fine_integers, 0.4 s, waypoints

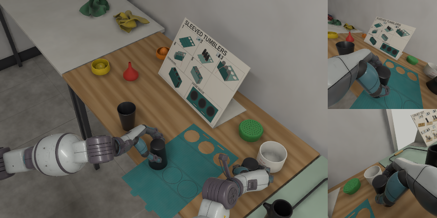R 970 -194 83, 58 48 -65, 64 -77 0, 57, tips 22 17 153, 30 93 154, 6 95 155. L 791 90 86, 49 -52 -70, -74 -67 -2, 66, tips 22 -15 153, 30 -99 154, 5 -102 154. Base. Camera 287 -484 1125, 46 50 -73, 73 -68 0
96988,-19394,8277,-24692,-8946,-11286,5657,2174,1718,15311,2966,9308,15449,598,9522,15477,79062,8952,8598,24123,-10859,10323,6553,2178,-1482,15313,3016,-9918,15441,521,-10232,15439,0,0,0

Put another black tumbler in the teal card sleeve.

96965,-19417,8282,-24693,-8944,-11285,3868,2280,3633,15064,2970,8419,15301,561,8977,15323,76799,12514,12373,24123,-10860,10324,7389,2186,-1035,15313,3014,-10498,15436,620,-10478,15439,-5,0,0
